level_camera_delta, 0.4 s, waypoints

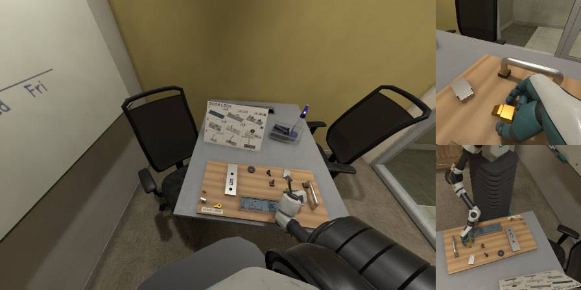R 395 767 389, -2 81 59, 100 0 3, 24, tips 15 20 125, 15 73 126, 6 44 75, -10 40 66, -21 39 59. Base. Head -23 46. Camera 803, 0 71 70, 100 0 0

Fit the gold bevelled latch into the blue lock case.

R500502500500500500484t500514500i500488500m500500500r500500500l500500500 B500500500
